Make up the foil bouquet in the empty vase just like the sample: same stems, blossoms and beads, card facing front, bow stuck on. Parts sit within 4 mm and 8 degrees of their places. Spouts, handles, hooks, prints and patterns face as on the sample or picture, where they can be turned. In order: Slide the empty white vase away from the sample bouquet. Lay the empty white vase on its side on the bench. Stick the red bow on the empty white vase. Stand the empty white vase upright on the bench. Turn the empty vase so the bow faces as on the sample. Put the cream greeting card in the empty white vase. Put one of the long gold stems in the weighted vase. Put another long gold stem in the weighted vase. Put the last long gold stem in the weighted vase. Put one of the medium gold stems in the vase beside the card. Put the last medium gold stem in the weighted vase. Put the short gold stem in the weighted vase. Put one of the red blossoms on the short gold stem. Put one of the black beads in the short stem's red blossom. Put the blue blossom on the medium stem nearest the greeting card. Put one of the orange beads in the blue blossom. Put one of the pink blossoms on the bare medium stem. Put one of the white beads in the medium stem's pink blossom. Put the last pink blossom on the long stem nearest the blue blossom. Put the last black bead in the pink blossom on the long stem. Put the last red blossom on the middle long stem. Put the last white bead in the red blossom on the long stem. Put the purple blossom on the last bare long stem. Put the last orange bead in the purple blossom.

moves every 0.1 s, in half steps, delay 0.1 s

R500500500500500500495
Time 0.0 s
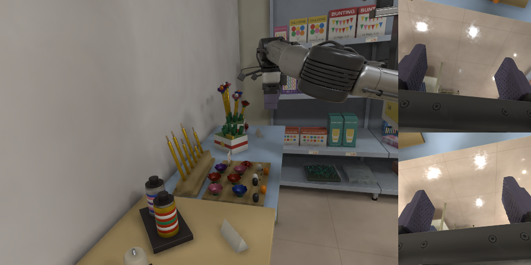C518 R586564547500600500533500594094e652530593 L559552462500600500533500594094e567520382

R490506501500504500500 L505500487
R474518505500508500500 L510500467
R455532509500514500495 L515500440
R437544513500522500500 L521500421
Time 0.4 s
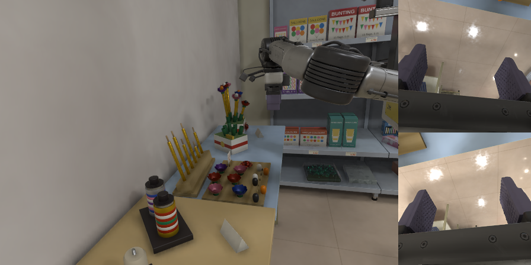C518 R581568548500600500539500592085e649532591 L562552455500600500533500594094e569521375

R423554515500528500495 L524500411
R414560518500530500500 L524500411
R410562519500530502495e443520462 L524500411
R410562519500530502500e441524457 L525498408
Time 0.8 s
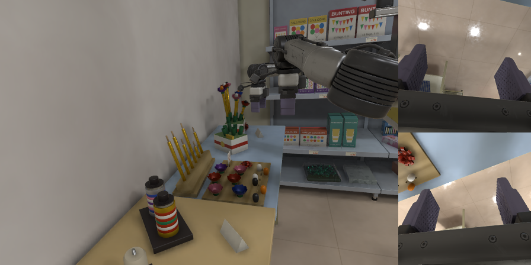C518 R562580551501600499558500582075e637537584 L567552435499600500533500594094e576524356

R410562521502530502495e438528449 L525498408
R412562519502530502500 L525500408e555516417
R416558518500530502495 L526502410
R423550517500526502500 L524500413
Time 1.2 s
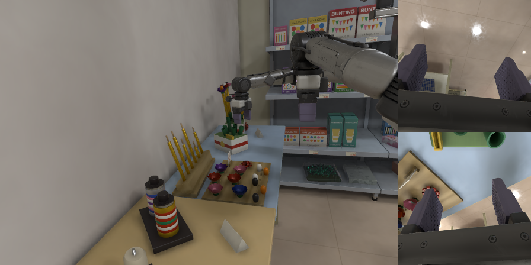C518 R543594555500600500575500566065e623544571 L573552415499600500533500594094e588527337

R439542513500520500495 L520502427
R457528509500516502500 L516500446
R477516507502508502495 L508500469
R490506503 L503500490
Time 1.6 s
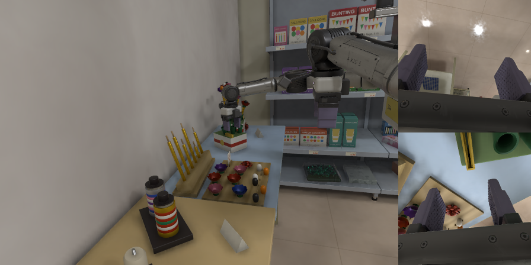C518 R533601557500600500582500557055e615548560 L577552403500600500533500594094e597531328

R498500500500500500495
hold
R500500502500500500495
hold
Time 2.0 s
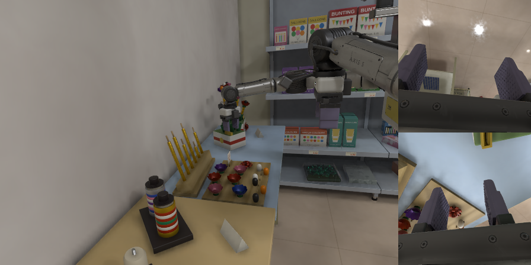C518 R533601557500600500582500557045e615548559 L577552403500600500533500594094e597531328

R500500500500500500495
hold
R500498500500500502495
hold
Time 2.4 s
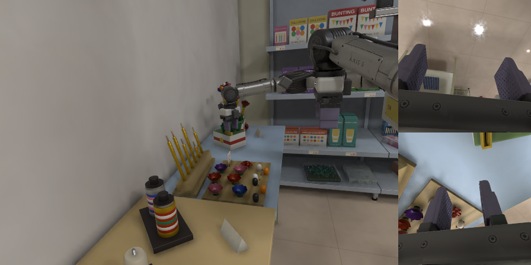C518 R533601557500600500582500557035e615548559 L577552403500600500533500594094e597531328

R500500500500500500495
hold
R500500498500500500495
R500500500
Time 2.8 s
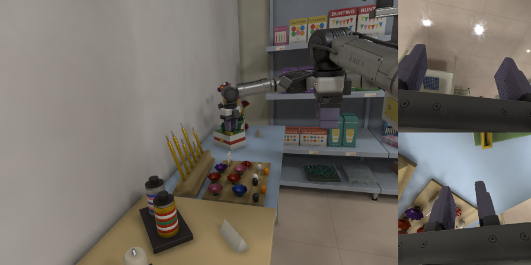C518 R533601557500600500582500557025e615548559 L577552403500600500533500594094e597531328

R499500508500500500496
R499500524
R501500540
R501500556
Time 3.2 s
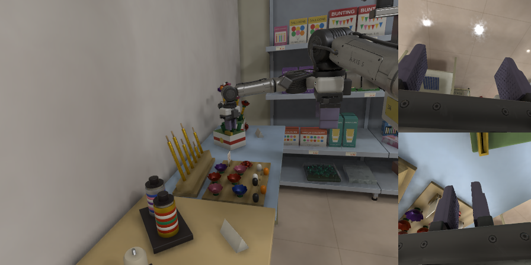C518 R533601562500600500582500557021e615549559 L577552403500600500533500594094e597531328

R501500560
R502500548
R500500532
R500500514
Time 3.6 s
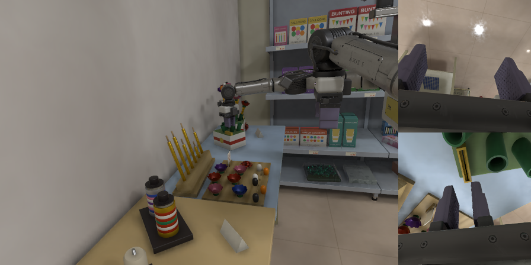C518 R533601572500600500582500557021e614549557 L577552403500600500533500594094e597531328

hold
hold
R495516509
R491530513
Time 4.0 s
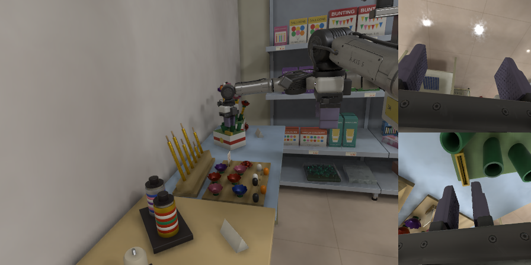C518 R533602574500600500582500557021e612550554 L577552403500600500533500594094e597531328

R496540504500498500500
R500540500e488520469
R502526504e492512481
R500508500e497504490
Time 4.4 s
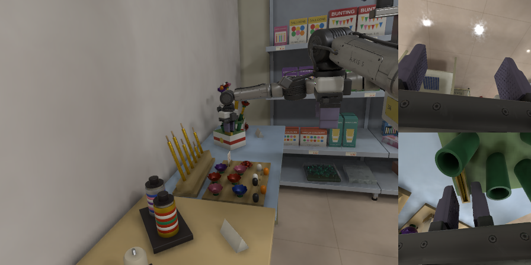C518 R532609575500600500582500558021e608554546 L577552403500600500533500594094e597531328

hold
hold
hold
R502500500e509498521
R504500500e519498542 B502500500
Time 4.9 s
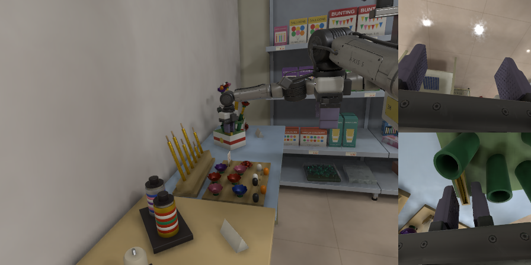C518 R532610575500600500582500558021e609554547 L577552403500600500533500594094e597531328

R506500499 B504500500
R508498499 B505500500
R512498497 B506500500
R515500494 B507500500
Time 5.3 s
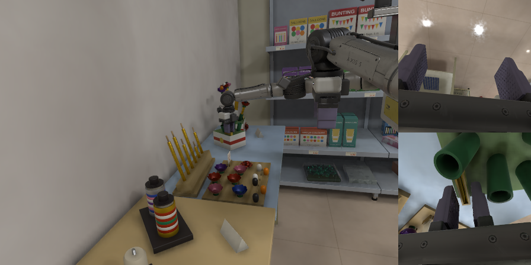C518 R532609575500600500582500558021e612554558 L575552403500600500533500594094e595531328

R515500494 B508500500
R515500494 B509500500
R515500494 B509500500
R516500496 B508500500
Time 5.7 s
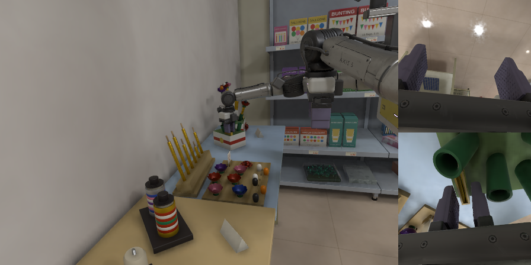C518 R532609575500600500582500558021e613553567 L572552405500600500533500594094e592531329

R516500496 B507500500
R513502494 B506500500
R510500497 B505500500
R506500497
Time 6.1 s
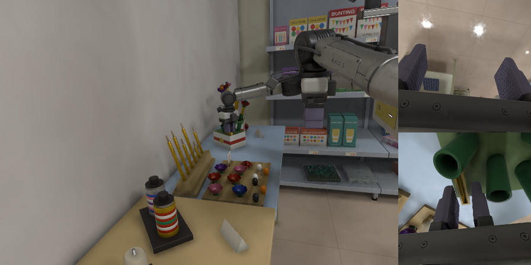C518 R532609575500600500582500558021e614553571 L569552405500600500533500594094e590531330

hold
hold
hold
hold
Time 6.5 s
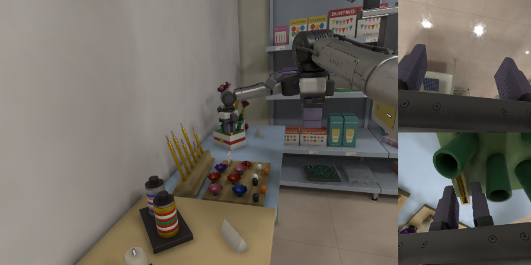C518 R533609575500600500582500558021e614553572 L569552406500600500533500594094e589531330

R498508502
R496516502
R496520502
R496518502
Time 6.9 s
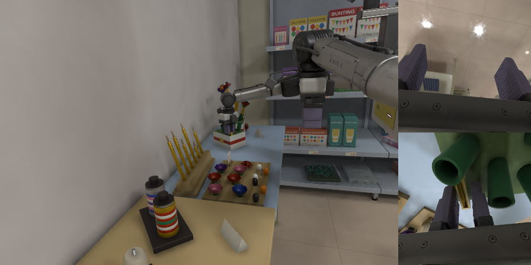C518 R532612575500600500582500558021e613555571 L569552406500600500533500594094e589531330

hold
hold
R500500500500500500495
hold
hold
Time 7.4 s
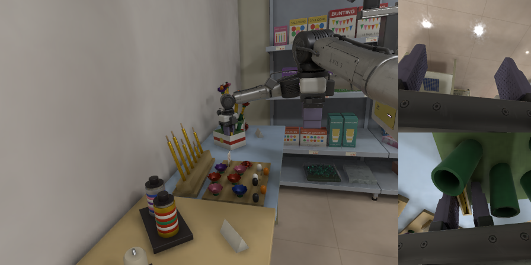C518 R532614575500600500582500558021e613555570 L569552406500600500533500594094e589531330

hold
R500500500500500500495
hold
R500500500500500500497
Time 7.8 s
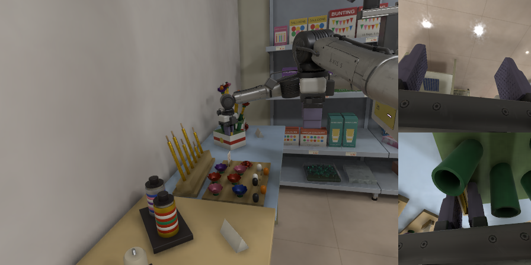C518 R532614575500600500582500558012e613555570 L569552406500600500533500594094e589531330

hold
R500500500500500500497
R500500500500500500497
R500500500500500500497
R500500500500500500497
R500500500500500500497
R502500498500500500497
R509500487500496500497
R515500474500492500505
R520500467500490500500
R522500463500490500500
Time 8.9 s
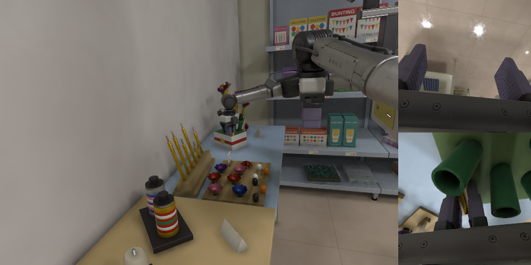C518 R534614572500600500578500562012e615556573 L569552406500600500533500594094e589531330

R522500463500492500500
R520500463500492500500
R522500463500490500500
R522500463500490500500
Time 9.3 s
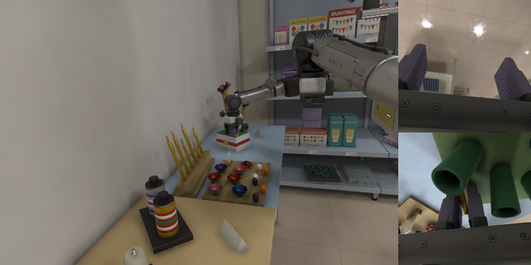C518 R539614565500600500574500568012e619555577 L569552406500600500533500594094e589531330

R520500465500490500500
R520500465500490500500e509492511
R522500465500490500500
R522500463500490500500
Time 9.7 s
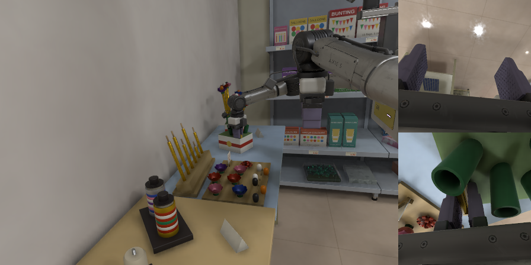C518 R543614560500600500569500572012e621555579 L569552406500600500533500594094e589531330

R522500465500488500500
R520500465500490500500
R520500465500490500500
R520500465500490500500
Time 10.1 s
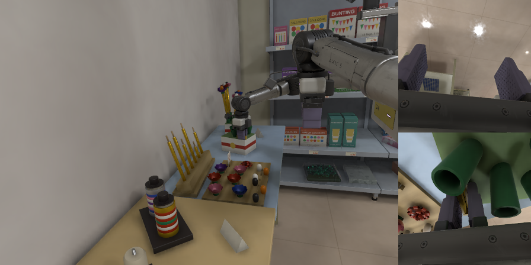C518 R548614553500600500562500578012e623555582 L569552406500600500533500594094e589531330

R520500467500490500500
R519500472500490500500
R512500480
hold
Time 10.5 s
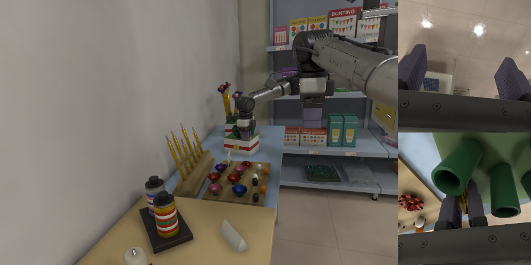C518 R551614548500600500557500582012e624555582 L569552406500600500533500594094e589531330

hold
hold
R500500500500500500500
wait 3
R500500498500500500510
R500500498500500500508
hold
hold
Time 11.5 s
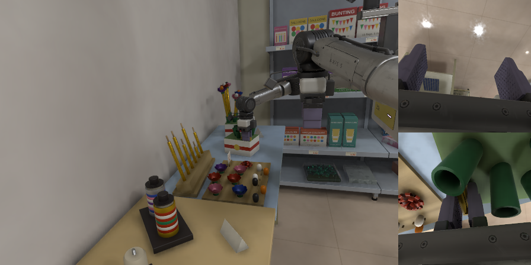C518 R551614548501600500557500582015e624555582 L569552406500600500533500594094e589531330

hold
hold
R500492502
R500470500
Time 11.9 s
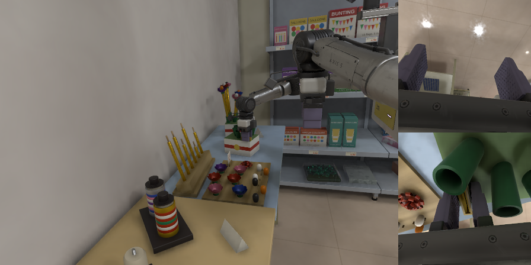C518 R551613547501600500557500582020e624555582 L569552406500600500533500594094e589531330

R500450498500498500500
R500440498502492498500
R498444500503480492540
R496464498502464484540
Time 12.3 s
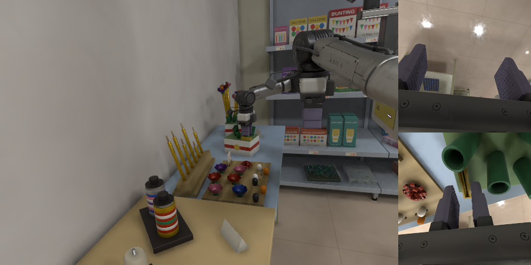C518 R551604547501600500555499583020e624551583 L569552406500600500533500594094e589531330

R496480498504454479540
R496484498503450477540
R494486501503450477540e470480469
R494488501503450477540
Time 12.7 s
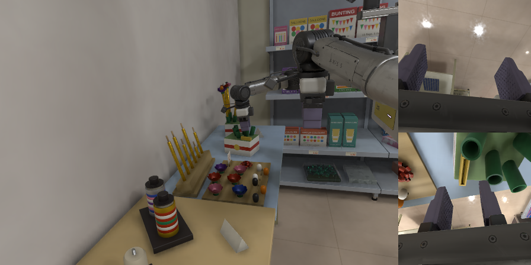C518 R550598547516598506520491598048e617546576 L569552406500600500533500594094e589531330

R494488501503450477540
R494492501503450477533
R494498501505450477500
R492500501506450479500e474486465
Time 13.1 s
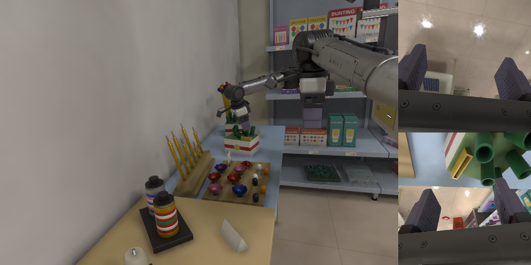C518 R549596547529594518480488597084e610544568 L569552406500600500533500594094e589531331

R492502501504450479500e476476465 Le500498500
R490504503503450477500e480482466
R490510503503450477500e480498468
R490510501503450477500e484494470
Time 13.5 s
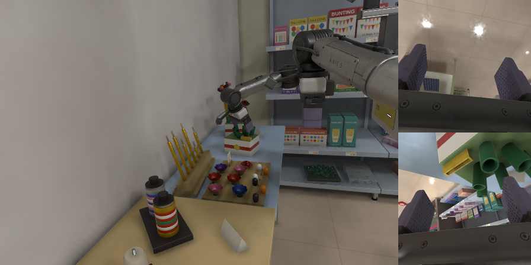C518 R547596548534588533443491582094e606541561 L569552406500600500533500594094e589531330

R492510499504454479500e484484470
R492508501502464486500e487486477
R494506501501476490500e490498485
R498502500502488496500
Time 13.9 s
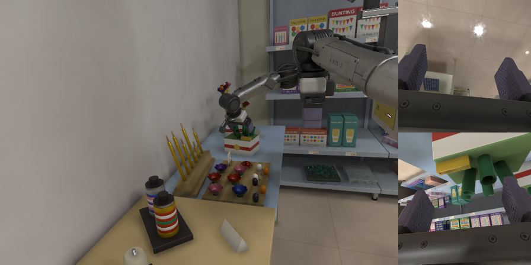C518 R545599548533582546420499560094e603539556 L569552406500600500533500594094e589531330

R500502500
R500500502500500500500
hold
R500500500
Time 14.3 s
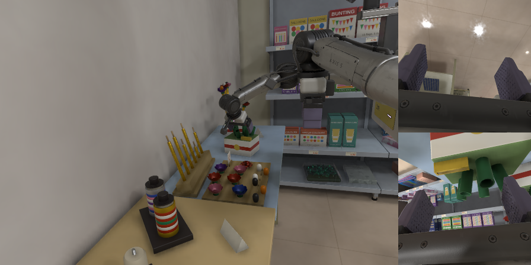C518 R545599548533582547418500557094e603539556 L569552406500600500533500594094e589531330

R500508500
R504524504
R509538509500498500500
R512540517
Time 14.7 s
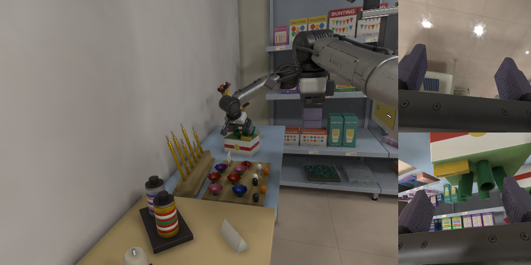C518 R546602549533582547418500557094e603542557 L569552406500600500533500594094e589531330

R512536519
R512530517
R510522513
R505512505
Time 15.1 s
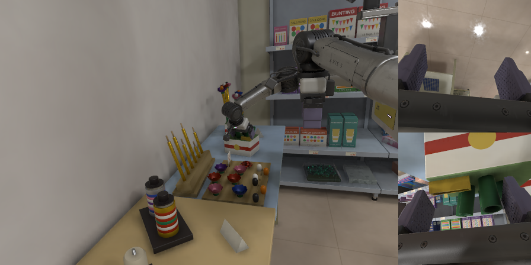C518 R548609552533582547418500557094e605545559 L569552406500600500533500594094e589531330

hold
hold
R500498500500500500495
hold
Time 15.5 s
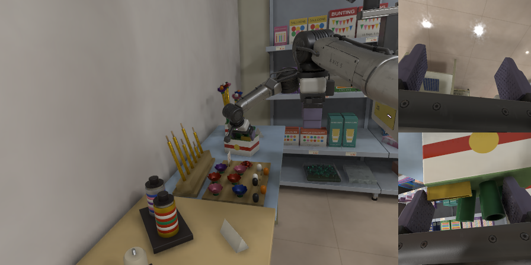C518 R548610553533582547418500557094e605545560 L569552406500600500533500594094e589531330

hold
R500500500500500500495
hold
R500500500500500500495
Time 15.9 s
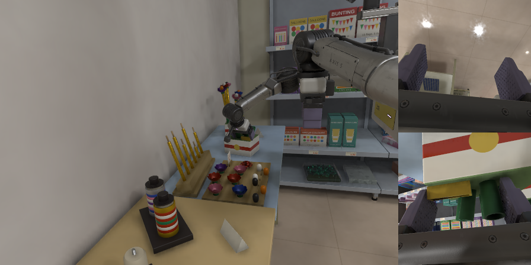C518 R549610553533582547418500557086e605545560 L569552406500600500533500594094e589531330

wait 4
R507492511489500507500
R515482520478500517500
R522472532470502522500
R522470536469504524500e566474579
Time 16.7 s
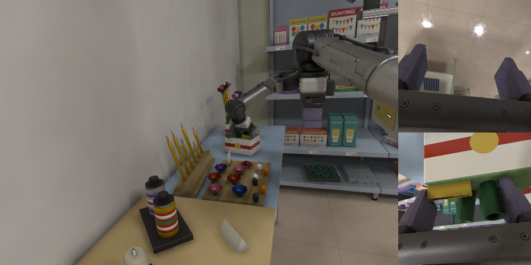C518 R551608556524590535417500556086e612543570 L569552405500600500533500594094e589531330

R523472538469504524500
R523474538469502524500
R525478539469500524500
R527482541468502522500
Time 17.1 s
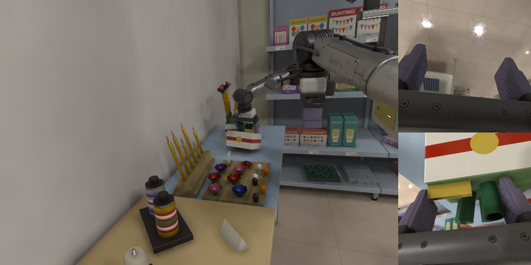C518 R556604563508599511417500556086e628541586 L569552405500600500533500594094e589531330

R527488541468502522500
R527492541468502522500
R527496541468502522500
R527500541468502520500
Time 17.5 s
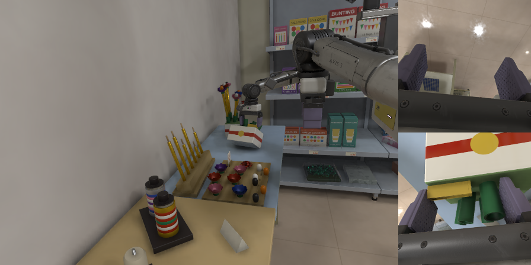C518 R562602571490599487417499556086e645545597 L569552406500600500533500594094e589531330

R527506541468502520500e568520528
R527512541468502520500e569518524
R527516539468502520500
R527520537470504518500
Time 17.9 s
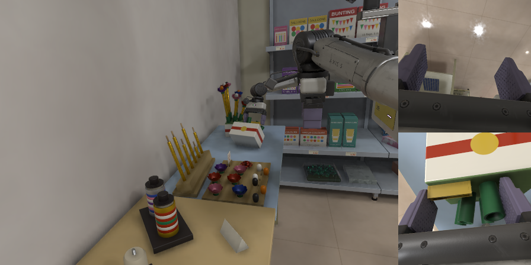C518 R567603580474589463417498556086e660550603 L569552406500600500533500594094e589532331

R524526533468504518500
R522530532468502518500
R521530528466500518500
R521528524466500518500
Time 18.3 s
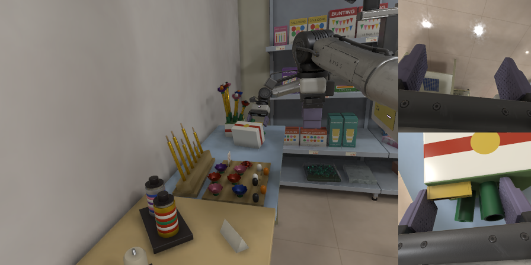C518 R572608587460573445418498557086e670557605 L569552406500600500533500594094e589532331

R517524522470500516500
R512516519475500511500
R505506511485500506500
hold
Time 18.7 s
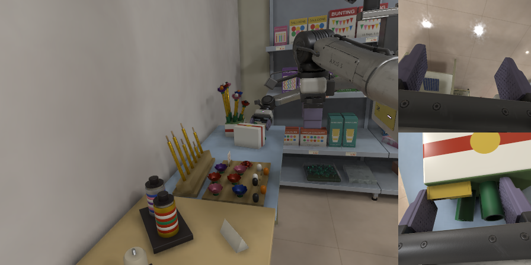C518 R575612591453557433418498557086e673563604 L569552405500600500533500594094e589532331

hold
R500498502500500500500
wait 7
R500498502500500500510
R500500500
hold
hold
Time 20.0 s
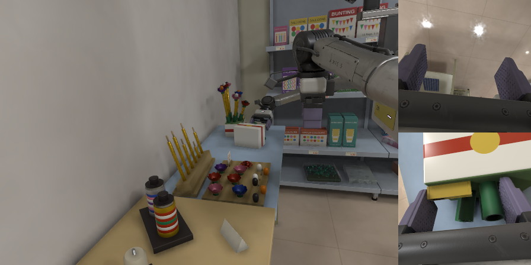C518 R575612591453557433418498557087e673563604 L569552406500600500533500594094e589532331

hold
R507494509500500498500
R519482524498500496497
R526470535500500498500
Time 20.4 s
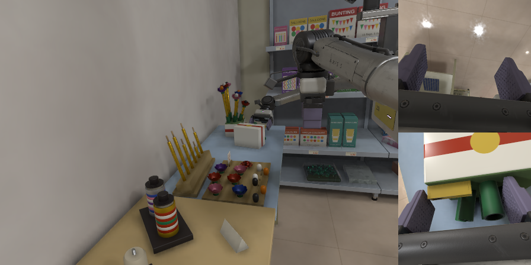C518 R576611592453557433418499557094e675562605 L569552406500600500533500594094e589532331

R529462537502500498500
R510462501507500493496
R480468446517500488500
R459474410522500485497
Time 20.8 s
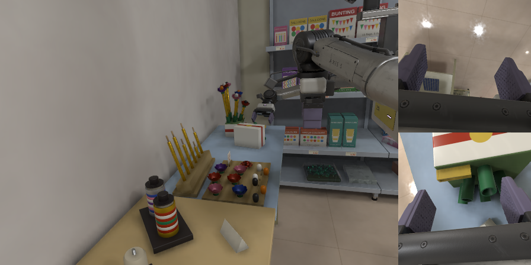C518 R580603595455562435418500557090e677558606 L569552406500600500533500594094e589532331

R454476401524500483500e458472499
R454476401524500483497e439470495
R454478403524500483500e430472490
R454488401524500481497
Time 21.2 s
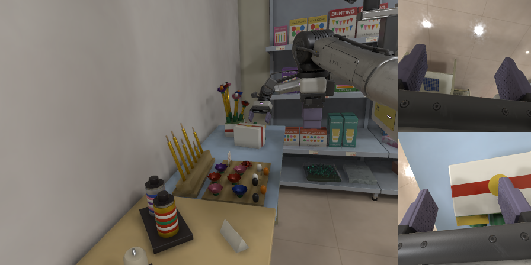C518 R570598573464578449418500557084e665552604 L569552406500600500533500594094e589532331

R454500399526500481500
R456514400526500481497
R456526402526500481500e394484456
R459538406524500483497e395486448
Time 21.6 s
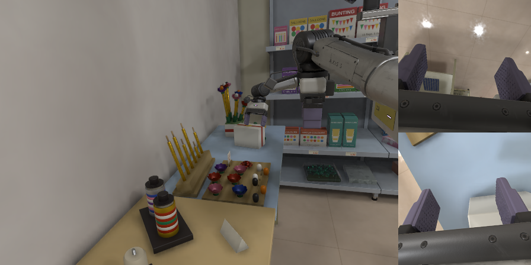C518 R561599554475589463418500557078e649549599 L569552406500600500533500594094e589532331

R459548410524500483500
R461554412524500483497
R461556412524500483500
R464554418522500483497
